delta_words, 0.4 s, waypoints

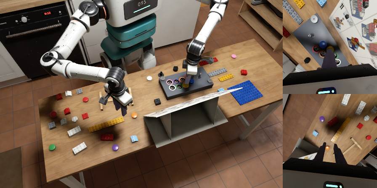R -103 892 500, 0 100 0, -72 0 70, 34. L 252 965 729, 0 100 0, -12 0 -99, 0. Base. Camera 1046, -1 83 55, 100 1 0

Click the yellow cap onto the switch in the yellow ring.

R right 0 tipaway 0 L left 5 up 6 away 2 tipaway 0 B500500500
